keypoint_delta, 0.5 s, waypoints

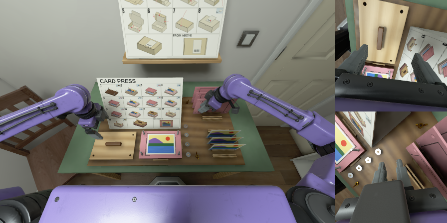R 178 536 366, -37 92 15, 47 5 88, 24. L -299 526 255, 0 100 0, 0 0 100, 94. Base. Head 0 57. Camera 703, 0 84 54, 100 0 0

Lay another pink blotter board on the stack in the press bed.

R546474576602522461563517471 L500500500502500501502500501 B500500500 E504499
